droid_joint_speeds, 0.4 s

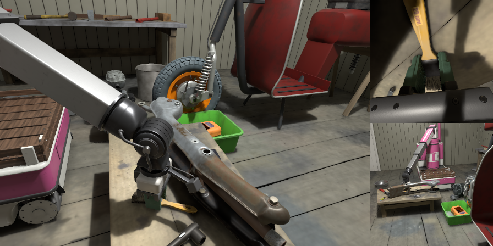R joints 32 61 241 244 0 -61 3, 699 -473 234, 0 1 -100, -57 -82 -1, 24. Camera 615 -859 666, 32 82 -47, 94 -34 4

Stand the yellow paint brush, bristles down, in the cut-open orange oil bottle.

[0.04, -0.01, -0.031, -0.032, 0.00, 0.01, 0.83, 1.00]
